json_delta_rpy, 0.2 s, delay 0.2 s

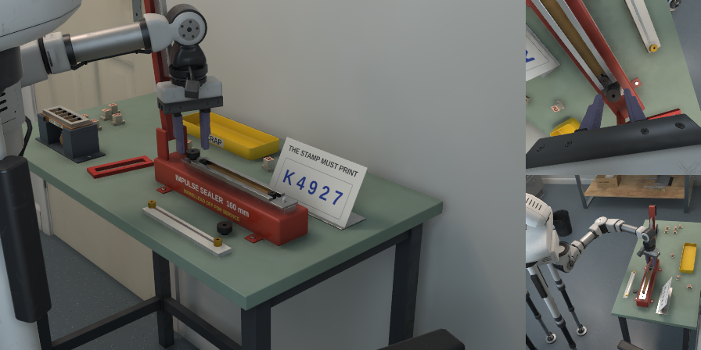R 758 -19 94, 1 -1 -100, -72 70 -1, 36. Base. Camera -392 -667 609, 84 37 -40, 40 -92 -1

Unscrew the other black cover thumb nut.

{"arm": {"position": {"x": 0.1, "y": 0.3, "z": -0.5}}}
